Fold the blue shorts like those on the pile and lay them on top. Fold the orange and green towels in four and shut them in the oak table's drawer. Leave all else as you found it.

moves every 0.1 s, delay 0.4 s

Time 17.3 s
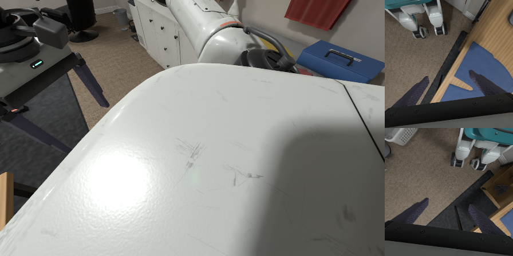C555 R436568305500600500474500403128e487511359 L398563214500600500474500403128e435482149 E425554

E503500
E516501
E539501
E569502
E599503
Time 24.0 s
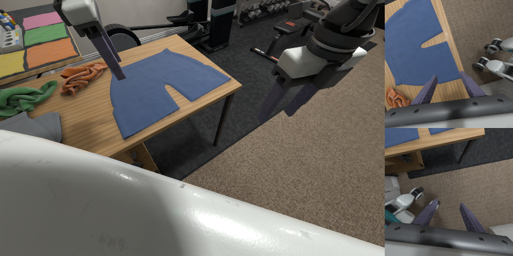C558 R554574312500600500597500523071e609499261 L445565348506600507543504410073e384504294 E517557

R492503502500517500500 L492501501501486499500
R492502502500517500495 L492500501501486498500
R492502502500517500500 L492501501501485498500
R492503501501518500500 L492501501500486499496
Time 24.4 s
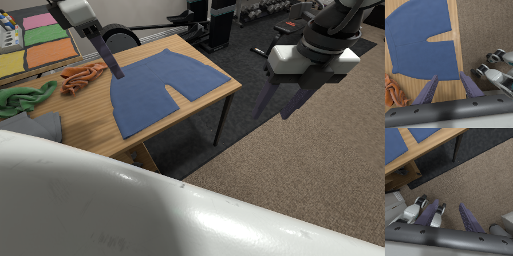C558 R551575312500600500600500496066e606498263 L441565348507599509561503421069e381508293 E517557

R492503501501518500500 L492501501500486499500
R492502501500517500495 L492501501501486499500
R491502501500517500500e491494503 L492501501501486499500
R491503501500517500500e491494503 L493501500501486498496
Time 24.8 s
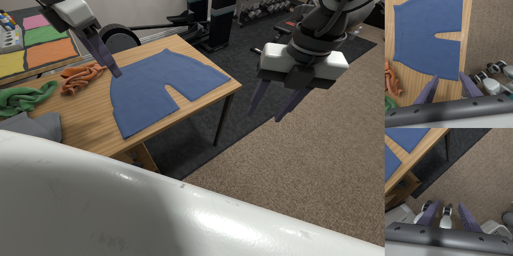C558 R548576313500600500596500471061e603497265 L438565349507599512577503437066e379511290 E517557

R493503501500515500500e493496503 L494501500501488498500
R494502501500512501500e495497502 L495500501501490499500
R496501501500509501500e496498502 L496500501500493500500
R497501501500506500497 L497501500500495500500
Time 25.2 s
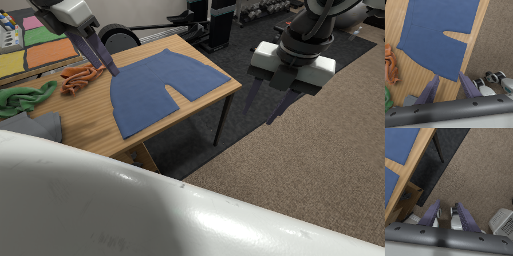C558 R544578314500600500583500444056e599494267 L434566349506599515590501457058e376513288 E517557

hold
R500500500500501500500
hold
hold
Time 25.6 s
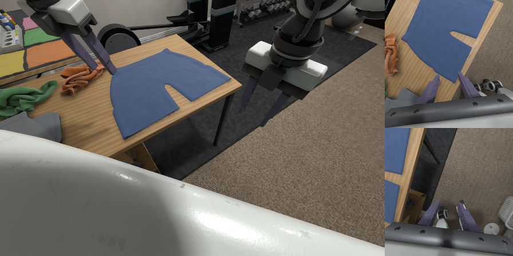C558 R541578314500600500573500431056e598493267 L432566349505599516595500469058e376514287 E517557

hold
hold
B503500498
B511500490
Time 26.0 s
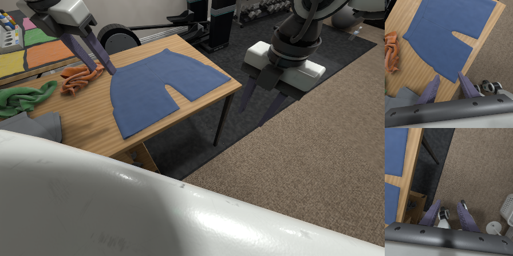C558 R541579314500600500570500429053e597493268 L432566349505598517596500471058e375515287 E517557

R500501501 B523500479
R501502502 B535499468
L502501502 B546498459
B554497451
R502500500 L502500501 B559497445
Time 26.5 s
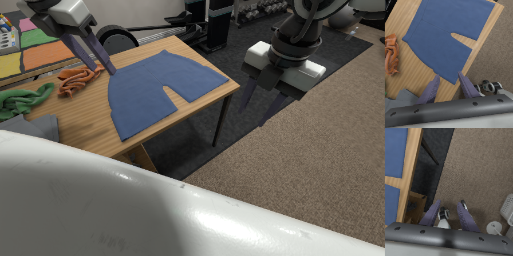C558 R541578314500600500571500429053e597493268 L432566349505598517596500471058e375515285 E517557

B563497442
B565497441
B564497442
B559497445
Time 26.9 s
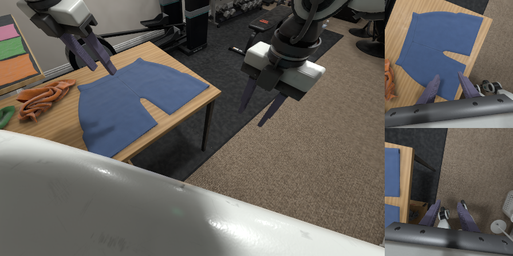C558 R541579314500600500571500429053e595493267 L432566349505598517596500471058e373514281 E517557

B553497450
B546497458
B537498467
R499500500 B526500476
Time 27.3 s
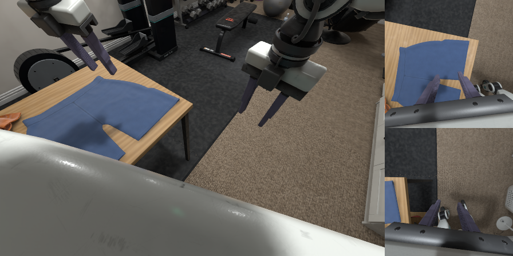C558 R541579314500600500571500429053e598493267 L432566349505599516596500471058e376514287 E517557

L498499498 B513500487
R498499499 B503500498
B500500506
R499499499 B501500512
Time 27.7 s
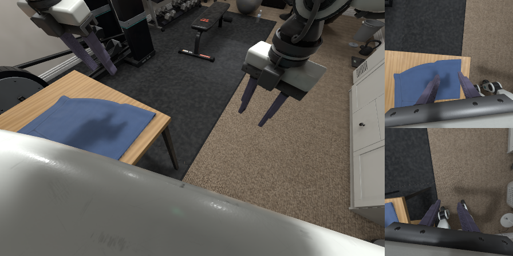C558 R541579314500600500571500429053e597493267 L432566349505599516596500471058e375514287 E517557

B503500517
B504500523
L499500499 B506500528
B507500534
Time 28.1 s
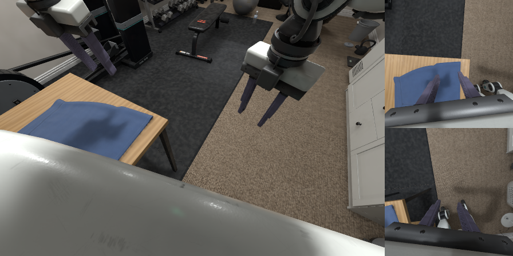C558 R541579314500600500571500429053e597493268 L432566349505598517596500471058e376514288 E517557

B507501540
B507501545
R499500500 L499500500 B508500549
L499500500 B509500554
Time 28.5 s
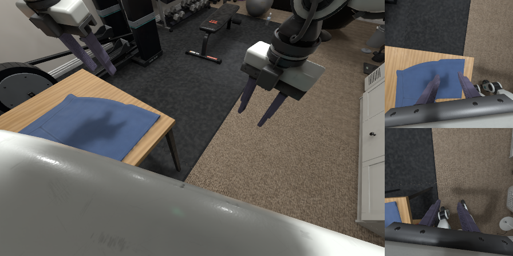C558 R541579314500600500571500429053e598493266 L432566349505598517596500471058e376515288 E517557

B510500559
B511501563
R499500500 B512501567
R499500500500499500500 B512501570
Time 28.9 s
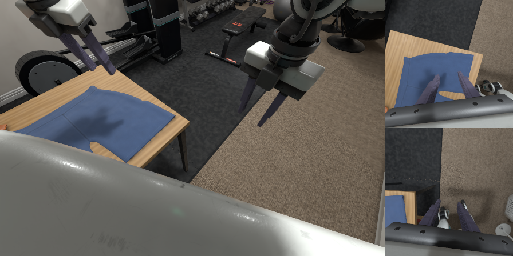C558 R541579314500600500571500429053e598493265 L431566349505598517596500471058e376515289 E517557

B512501574
L499500499 B513501577
B513501579
B513501581
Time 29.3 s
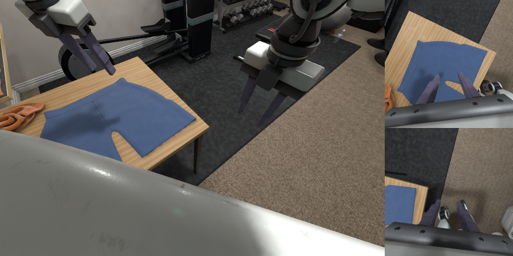C558 R541579314500600500571500429053e598493264 L431566349505598517596500471058e377515289 E517557

B514501582
B514501584
B514501585
B515501585
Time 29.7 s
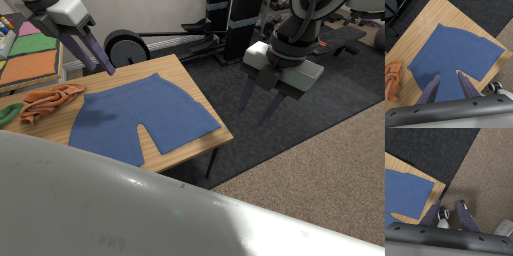C558 R541579314500600500571500430053e598493264 L431566349505598517596500471058e377515289 E517557

L500500500500499500500 B515501585
B514501585
B514501584
B514501583
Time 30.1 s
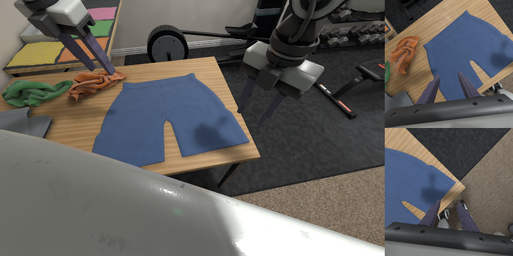C558 R541579314500600500571500430053e597493268 L431566349505598517596500471058e375515286 E517557

B514501582
B513501580
B513501577
B512501574
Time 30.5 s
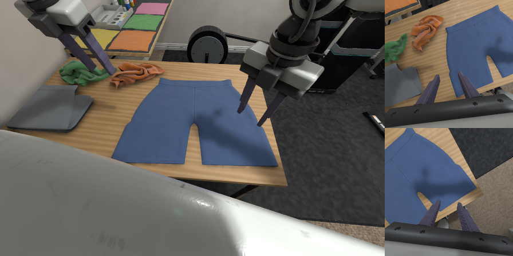C558 R541579314500600500571500430053e597493268 L431566349505598517596500472058e375515286 E517557

B512501571
B512501568
B511501564
B510500560
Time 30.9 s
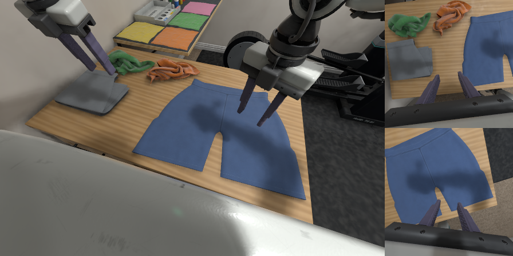C558 R541579314500600500571500430053e598493264 L431566349505598517596500472058e377515289 E517557

B509500556
B508500551
L501500500 B508501546
B507500541
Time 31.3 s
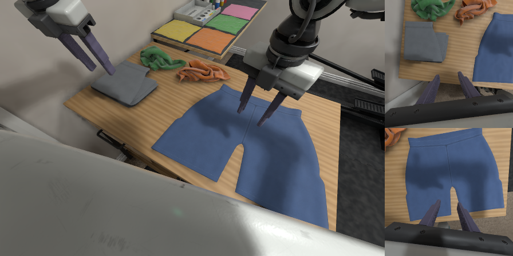C558 R541579314500600500571500430053e598493265 L431566349505598517596500472058e376515288 E517557

R501500500 B506500536
B505500530
B504500525
L500500501 B503500519
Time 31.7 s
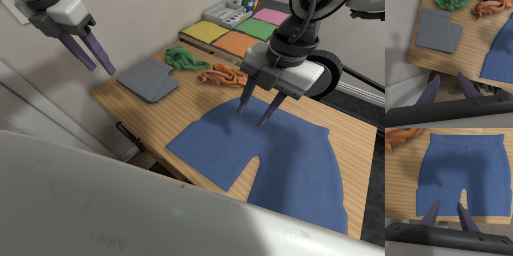C558 R541579314500600500571500430053e598493266 L431566349505598517596500472058e376515288 E517557

L501500501500501500500 B502500513
R501500500500501500500 B502500507
hold
hold
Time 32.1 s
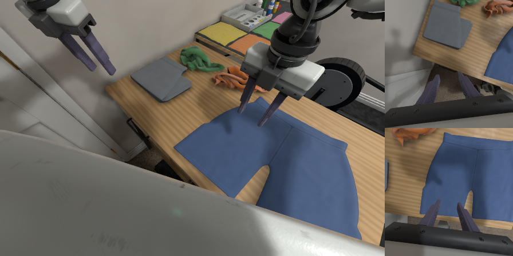C558 R541579314500600500571500430053e597493267 L431566349505598517596500472058e376515287 E517557

hold
hold
hold
E499500
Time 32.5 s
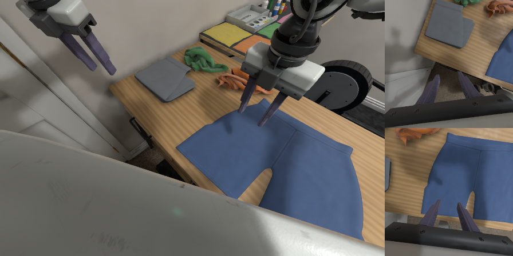C558 R541579314500600500571500429053e597493268 L432566349505598517596500471058e375515286 E517557

E483501
E455503
E421506
E396508
E387509
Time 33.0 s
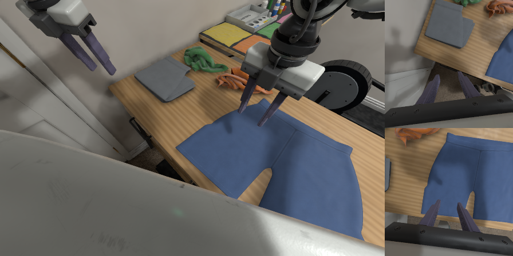C558 R541579314500600500571500430053e597493268 L431566349505598517596500471058e375515286 E517557

E398508
E428506
hold
hold
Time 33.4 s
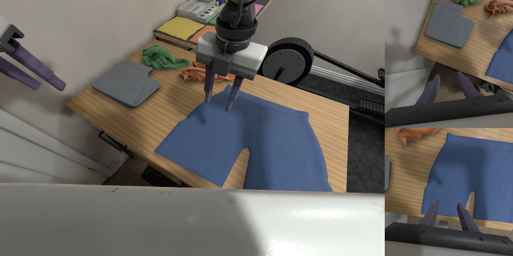C559 R513578324500600500590500457053e581493298 L398566321499598518600500504058e365514243 E498559

hold
hold
hold
hold
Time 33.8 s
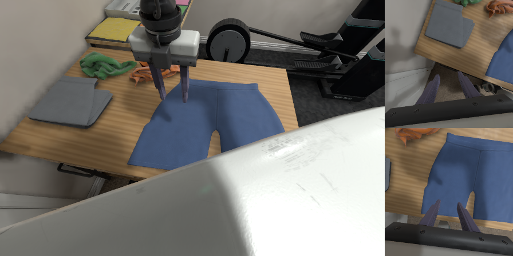C561 R485578324500600500599500486053e558492321 L377565286494598517594500534058e370514202 E480560

R499500499
R494502495
R488505490
R481510484
R475513479
R471518475
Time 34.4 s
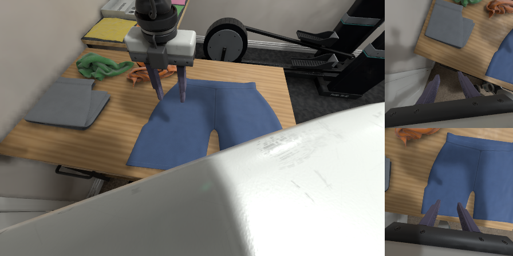C561 R484578323500600500599500486053e557492321 L377565285494598517594500535058e370514201 E480560

R469521474
R469524475500499501500
R470527475
R471529477
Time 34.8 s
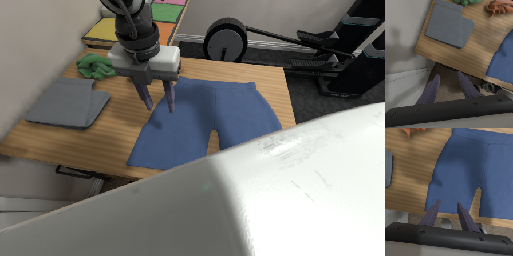C561 R474584315501600500599499487053e545494320 L377565285494598517594500535058e370514201 E480560

R472531478
R474534480
R476536482
R479538485
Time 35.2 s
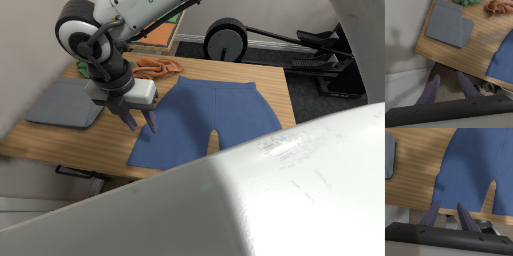C561 R462594305500600500599500488053e533498319 L377565285494598517594500535058e370514201 E480560

R481539487
R485536490e481533495
R489530493e489534499
R493522496e494527500
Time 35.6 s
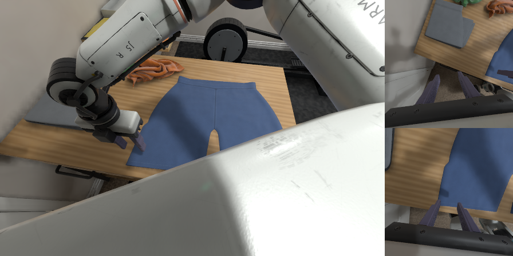C561 R451609296500600500599500487053e518507315 L377565285494598517594500535058e370514201 E480560

R495515498e497518500
R498507499e500509501
R500502499500499500500
hold
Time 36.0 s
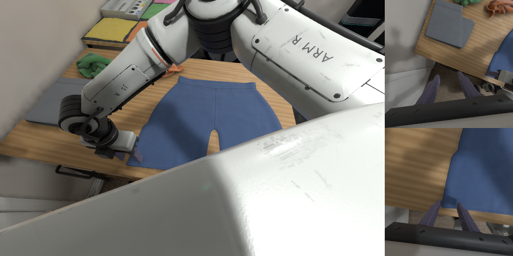C561 R446624292500600500599500487053e509520312 L377565285494598517594500535058e370514201 E480560

hold
R500502500
R500504500e502508502
R500506500e502511502
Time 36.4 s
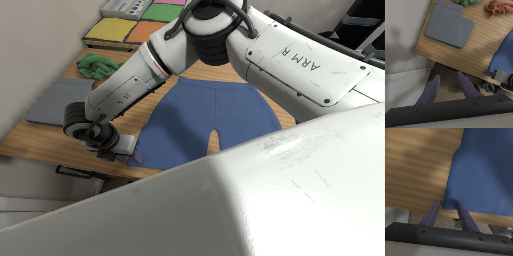C561 R445627292500600500599500488053e509526312 L377566285494598517594500535058e370514201 E480560

R500506501e502510502
R500505501e501507501
R500504501
R500504500
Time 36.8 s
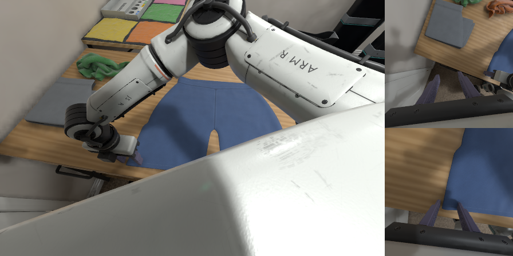C561 R445628292500600500599500488053e509527313 L377566285494598517594500535058e370514201 E480560

hold
hold
R501504500500500501494
R502504500500500501487
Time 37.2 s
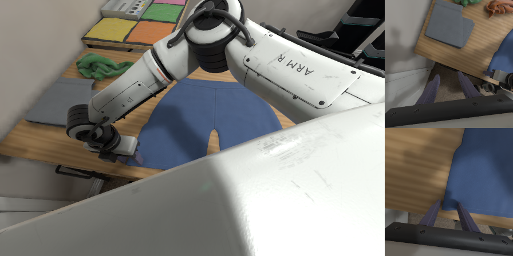C561 R445629292500600500599500488053e509530313 L377565285494598517594500535058e370514202 E480560

R503504500
R504504500501500500481
R504504500
R503504500500500501490
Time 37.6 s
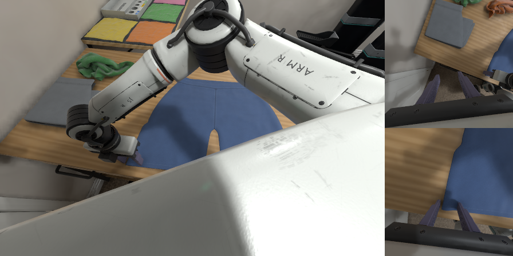C561 R445629292500600499599500488053e509530313 L377565285494598517594500535058e370514201 E480560

R504504500500500501490
R502504500500500501494
R503504500
R503504500500500500493
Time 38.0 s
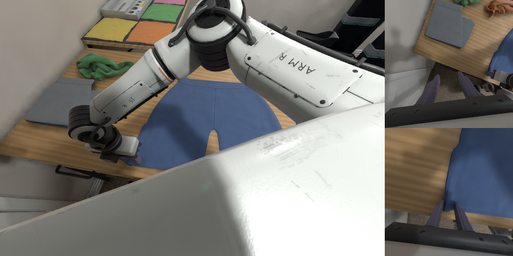C561 R446629292501600500599499488024e510529314 L377565285494598517594500535058e370514202 E480560

R504503499
R503503499500500500493
R504503499500500500493
R503503500
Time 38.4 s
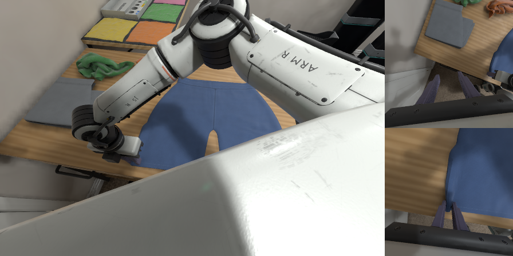C561 R447629292500600500599500488013e511529315 L377565285494598517594500535058e370514201 E480560

R504503500
R504503499
hold
hold
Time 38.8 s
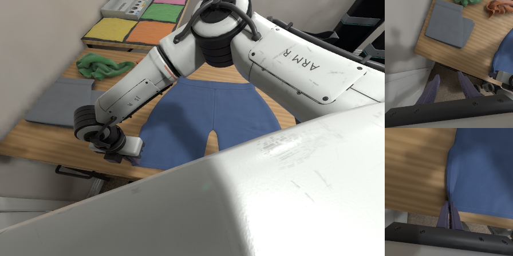C561 R448629292500600500599500488004e512528315 L377565285494598517594500535058e370514201 E480560

R502503500
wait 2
R504497500
R506489501
R508480502
R511474503
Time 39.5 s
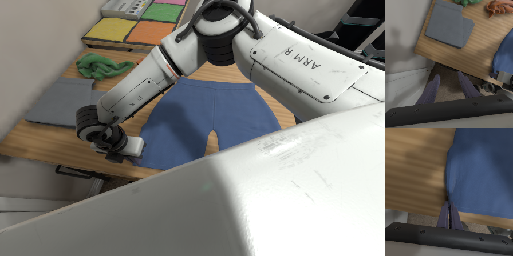C561 R449629292500600500599500488004e512528315 L377565285494598517594500535058e370514201 E480560

R515470504500500501500
R518469505500500502500
R522470506500500503500
R525472507500500503500
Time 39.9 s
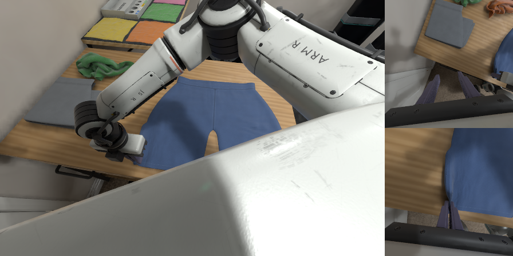C561 R452623292500600500599500488004e516522318 L377565285494598517594500535058e370514201 E480560

R527475508501500503500
R528477508501500503500
R530478508500500503500
R531480508500500503500
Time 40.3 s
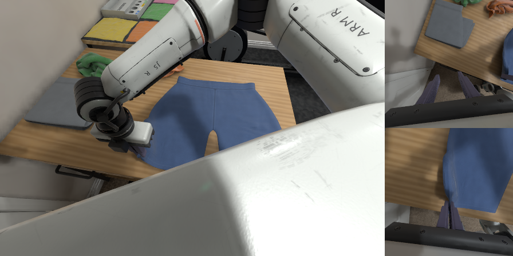C561 R459611294497600500599503488004e525515321 L377565285494598517594500535058e370514201 E480560

R531482508500500504500
R532483509500500504500
R533484509501500504500
R533485508501500504500
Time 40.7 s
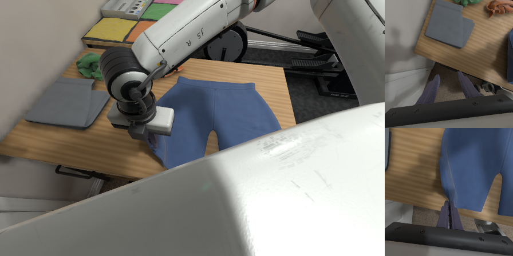C561 R473599298490599501599510488004e547505326 L377565285494598517594500535058e370514201 E480560

R533486508501501505500e552496490
R534487509500501505500
R535488509500501505500
R535489509501501504500
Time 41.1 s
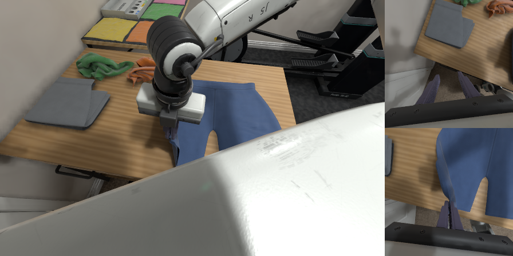C561 R485593301484599502598516488004e563503326 L377565285494598517594500535058e370514201 E480560

R535490508501501504500
R534492508501501505500
R531494507501501504500
R525496506500501503500
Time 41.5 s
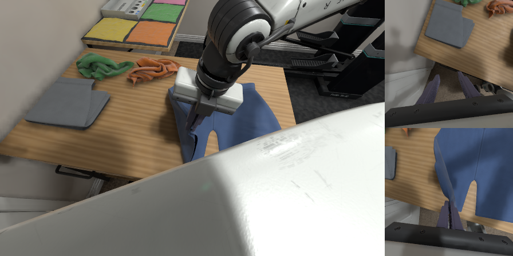C561 R500587305475597503596525487004e588505320 L377565285494598517594500535058e370514201 E480560

R518497505
R512498504500500501500
R506499502
hold
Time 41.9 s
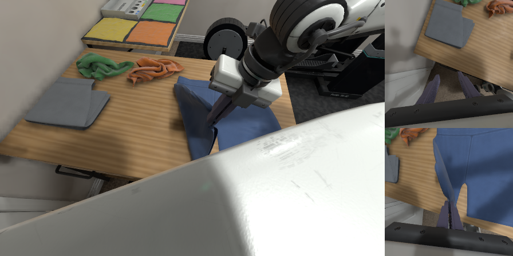C561 R515583309468595505594532486004e611513308 L377565285494598517594500535058e370514201 E480560

hold
hold
hold
hold
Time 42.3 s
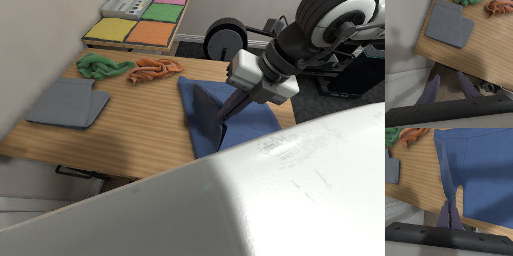C561 R520582310466594505593534486004e618518301 L377565285494598517594500535058e370514201 E480560

hold
hold
hold
hold
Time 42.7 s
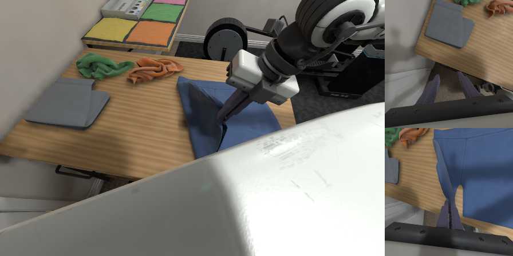C561 R520582310466594505593534486004e618518301 L377565285494598517594500535058e370514201 E480560

hold
hold
hold
hold
